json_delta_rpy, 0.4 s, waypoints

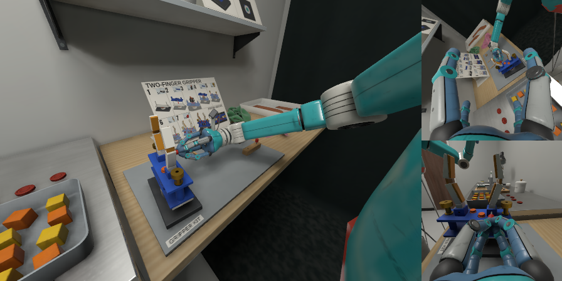R 444 -224 976, 12 99 1, 70 -8 -71, 0, tips 0 -5 123, 7 0 124, 0 5 124, -7 0 124. L 419 92 1265, 1 -89 -46, -100 -1 0, 126, tips 0 73 123, 73 0 123, 0 -73 123, -73 0 123. Base. Head -42 28. Camera 144 -61 1184, 66 -59 -47, -67 -74 0

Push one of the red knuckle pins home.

{"right": {"position": {"x": 0.9, "y": 10.0, "z": 2.0}, "thumb": {"thumb_x": 0.0, "thumb_y": 17.5, "thumb_z": -11.5}, "index": {"index_x": -25.5, "index_y": 0.0, "index_z": -18.5}, "middle": {"middle_x": 0.0, "middle_y": -25.5, "middle_z": -19.0}, "ring": {"ring_x": 25.0, "ring_y": 0.0, "ring_z": -17.9}}, "left": {"position": {"x": 0.3, "y": 0.9, "z": -0.2}}, "base": {"forward": -0.8, "left": 0.0, "turn_left": 0.0}, "head": {"pan": 0.0, "tilt": -0.2}}
